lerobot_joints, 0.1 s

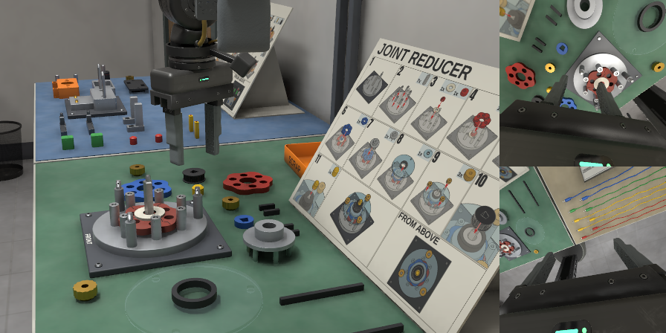R joints 143 32 -131 90 -84 42 134, 517 -350 370, 0 0 -100, 0 -100 0, 110. L joints 108 19 -115 99 -69 14 114, 534 162 127, 1 0 -100, -82 -58 0, 55. Torso joints 746. Base. Camera 480 -656 398, 15 93 -34, 99 -16 1
{"right_j1.pos": 142.9, "right_j2.pos": 32.4, "right_j3.pos": -131.3, "right_j4.pos": 90.1, "right_j5.pos": -83.9, "right_j6.pos": 42.3, "right_j7.pos": 133.7, "right_grip.pos": 100, "left_j1.pos": 108.3, "left_j2.pos": 19.4, "left_j3.pos": -115.0, "left_j4.pos": 99.2, "left_j5.pos": -68.8, "left_j6.pos": 13.8, "left_j7.pos": 113.8, "left_grip.pos": 50, "t1.pos": 746.0, "forward.pos": 0.0, "left.pos": 0.0, "turn_left.pos": 0.0}

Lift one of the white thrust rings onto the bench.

{"right_j1.pos": 142.8, "right_j2.pos": 32.4, "right_j3.pos": -131.4, "right_j4.pos": 90.0, "right_j5.pos": -83.9, "right_j6.pos": 42.4, "right_j7.pos": 133.6, "right_grip.pos": 100, "left_j1.pos": 107.2, "left_j2.pos": 20.8, "left_j3.pos": -112.9, "left_j4.pos": 110.0, "left_j5.pos": -69.0, "left_j6.pos": 9.7, "left_j7.pos": 122.9, "left_grip.pos": 50, "t1.pos": 745.6, "forward.pos": 0.0, "left.pos": 0.0, "turn_left.pos": 0.0}
